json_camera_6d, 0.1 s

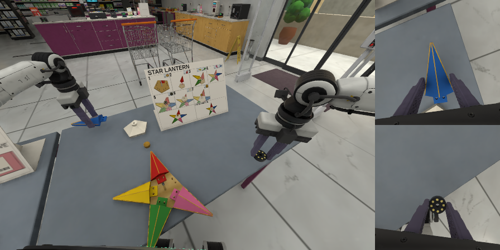R 264 103 447, 0 70 72, 96 19 -19, 42. L -452 -24 597, -1 69 72, -26 -70 67, 62. Base. Camera 495, 0 -70 -72
{"right": {"position": [0.264, 0.103, 0.447], "rotation": [0.266, -0.690, 0.673, 0.964, 0.190, -0.186], "gripper": 0.042}, "left": {"position": [-0.452, -0.024, 0.597], "rotation": [-0.964, 0.187, -0.188, -0.265, -0.695, 0.668], "gripper": 0.062}, "base": [0.000, 0.000, 0.000]}

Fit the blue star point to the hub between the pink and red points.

{"right": {"position": [0.264, 0.103, 0.447], "rotation": [0.266, -0.691, 0.672, 0.964, 0.190, -0.186], "gripper": 0.028}, "left": {"position": [-0.408, -0.009, 0.580], "rotation": [-1.000, 0.001, -0.008, -0.006, -0.715, 0.699], "gripper": 0.058}, "base": [0.000, 0.000, 0.000]}
